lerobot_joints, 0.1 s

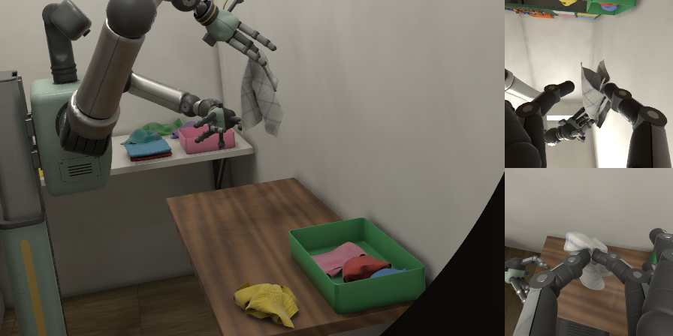R joints 158 39 -107 117 -69 16 -107, 526 -119 484, 71 19 -67, 20 -98 -6, 0, tips 0 -7 145, 23 78 145, 0 11 146, -23 78 145. L joints 98 64 -117 113 10 42 -11, 500 71 244, 0 -100 -7, 100 0 1, 35, tips 0 27 145, 23 -102 129, 0 -26 147, -23 -101 131. Torso joints 648. Base. Camera -3 -1859 686, 27 92 -27, 95 -30 -9
{"right_j1.pos": 158.2, "right_j2.pos": 39.2, "right_j3.pos": -106.6, "right_j4.pos": 116.6, "right_j5.pos": -69.2, "right_j6.pos": 15.8, "right_j7.pos": -106.6, "right_grip.pos": 0, "right_thumb_x.pos": 0.0, "right_thumb_y.pos": -6.9, "right_thumb_z.pos": 144.9, "right_index_x.pos": 23.0, "right_index_y.pos": 77.5, "right_index_z.pos": 145.1, "right_middle_x.pos": 0.0, "right_middle_y.pos": 10.7, "right_middle_z.pos": 146.3, "right_ring_x.pos": -23.0, "right_ring_y.pos": 77.6, "right_ring_z.pos": 145.4, "left_j1.pos": 97.6, "left_j2.pos": 64.2, "left_j3.pos": -116.8, "left_j4.pos": 112.5, "left_j5.pos": 10.0, "left_j6.pos": 42.2, "left_j7.pos": -10.6, "left_grip.pos": 28, "left_thumb_x.pos": 0.0, "left_thumb_y.pos": 27.3, "left_thumb_z.pos": 145.2, "left_index_x.pos": 23.0, "left_index_y.pos": -102.3, "left_index_z.pos": 129.0, "left_middle_x.pos": 0.0, "left_middle_y.pos": -25.6, "left_middle_z.pos": 146.8, "left_ring_x.pos": -23.0, "left_ring_y.pos": -101.2, "left_ring_z.pos": 130.5, "t1.pos": 647.6, "forward.pos": 0.0, "left.pos": 0.0, "turn_left.pos": 0.0}

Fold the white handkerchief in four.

{"right_j1.pos": 158.2, "right_j2.pos": 39.2, "right_j3.pos": -106.6, "right_j4.pos": 116.6, "right_j5.pos": -69.2, "right_j6.pos": 15.8, "right_j7.pos": -106.6, "right_grip.pos": 0, "right_thumb_x.pos": 0.0, "right_thumb_y.pos": 1.2, "right_thumb_z.pos": 141.4, "right_index_x.pos": 23.0, "right_index_y.pos": 77.2, "right_index_z.pos": 145.2, "right_middle_x.pos": 0.0, "right_middle_y.pos": -1.5, "right_middle_z.pos": 141.6, "right_ring_x.pos": -23.0, "right_ring_y.pos": 77.5, "right_ring_z.pos": 145.5, "left_j1.pos": 90.9, "left_j2.pos": 62.1, "left_j3.pos": -114.5, "left_j4.pos": 112.2, "left_j5.pos": 18.2, "left_j6.pos": 40.9, "left_j7.pos": -9.7, "left_grip.pos": 28, "left_thumb_x.pos": 0.0, "left_thumb_y.pos": 27.1, "left_thumb_z.pos": 145.1, "left_index_x.pos": 23.0, "left_index_y.pos": -102.4, "left_index_z.pos": 128.9, "left_middle_x.pos": 0.0, "left_middle_y.pos": -25.3, "left_middle_z.pos": 146.7, "left_ring_x.pos": -23.0, "left_ring_y.pos": -103.3, "left_ring_z.pos": 128.4, "t1.pos": 647.5, "forward.pos": 0.1, "left.pos": 0.1, "turn_left.pos": 0.0}
